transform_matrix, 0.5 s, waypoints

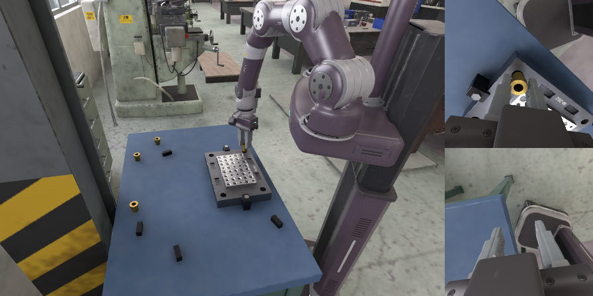R 341 -349 89, 0 0 -100, -88 -47 0, 48. L 300 -78 74, -8 8 -99, -85 52 11, 25. Base. Camera 165 767 649, 22 -79 -58, -96 -27 2
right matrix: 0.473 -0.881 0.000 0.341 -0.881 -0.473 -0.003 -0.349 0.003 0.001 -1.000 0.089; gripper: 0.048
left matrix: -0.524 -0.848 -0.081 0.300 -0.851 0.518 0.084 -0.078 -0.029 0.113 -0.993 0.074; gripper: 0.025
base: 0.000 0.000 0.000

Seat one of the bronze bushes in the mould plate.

right matrix: 0.473 -0.881 0.000 0.341 -0.881 -0.473 -0.004 -0.349 0.004 0.002 -1.000 0.088
left matrix: -0.524 -0.848 -0.081 0.299 -0.851 0.518 0.084 -0.076 -0.029 0.113 -0.993 0.068; gripper: 0.000
